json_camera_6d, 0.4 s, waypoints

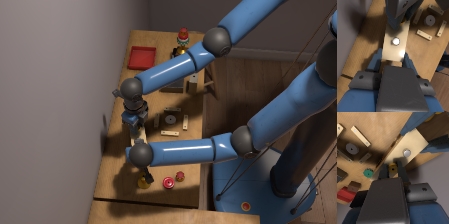R -116 57 1281, 0 58 82, -52 70 -49, 27. L -102 143 1251, -9 6 99, 99 -13 10, 55. Base. Camera 1204, 0 -57 -82
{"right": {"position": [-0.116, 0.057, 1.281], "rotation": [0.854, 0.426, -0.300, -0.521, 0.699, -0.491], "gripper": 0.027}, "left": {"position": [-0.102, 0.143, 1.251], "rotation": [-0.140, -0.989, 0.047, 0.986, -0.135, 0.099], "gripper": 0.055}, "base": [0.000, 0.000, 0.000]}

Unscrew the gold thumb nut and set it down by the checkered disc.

{"right": {"position": [-0.117, 0.053, 1.276], "rotation": [0.896, 0.363, -0.256, -0.444, 0.733, -0.515], "gripper": 0.000}, "left": {"position": [-0.102, 0.143, 1.251], "rotation": [-0.139, -0.989, 0.043, 0.986, -0.135, 0.100], "gripper": 0.046}, "base": [0.000, 0.000, 0.000]}
